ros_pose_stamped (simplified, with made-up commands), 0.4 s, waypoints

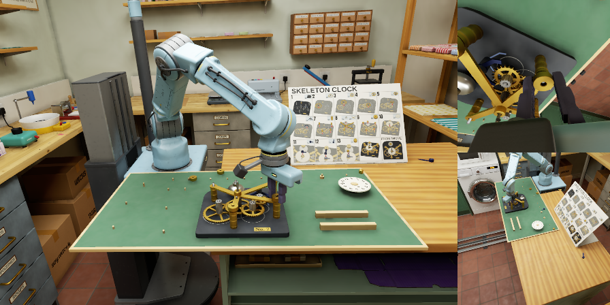R 433 -448 90, 1 0 -100, 60 -80 1, 24. Base. Camera 364 -1122 482, -6 92 -38, 100 4 -5
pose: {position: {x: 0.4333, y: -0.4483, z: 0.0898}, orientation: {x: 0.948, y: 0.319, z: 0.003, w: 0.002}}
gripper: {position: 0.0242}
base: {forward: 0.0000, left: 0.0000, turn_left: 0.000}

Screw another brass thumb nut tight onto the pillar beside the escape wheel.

pose: {position: {x: 0.4451, y: -0.4451, z: 0.0887}, orientation: {x: 0.994, y: -0.111, z: 0.000, w: -0.003}}
gripper: {position: 0.0146}
base: {forward: 0.0000, left: 0.0001, turn_left: 0.000}
